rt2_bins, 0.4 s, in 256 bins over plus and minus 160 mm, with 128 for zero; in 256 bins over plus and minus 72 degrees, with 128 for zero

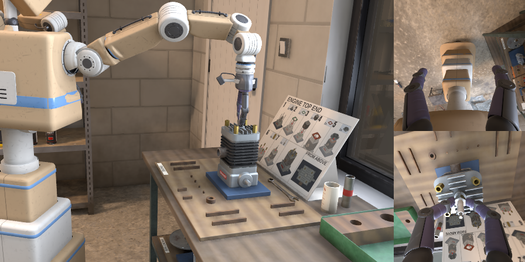R 43 -771 243, 1 0 -100, 97 25 1, 15, tips 0 -14 146, 0 17 146. L 282 -30 212, 0 0 -100, 0 -100 0, 126, tips 0 75 146, 0 -74 147. Base. Camera -1160 -833 529, 95 16 -27, 18 -98 4

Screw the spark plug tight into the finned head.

0 128 130 128 128 129 42 254 128 128 128 128 128 128 128 128 128 128 128 128 0 128 128 128 128 128 128 128 128 128
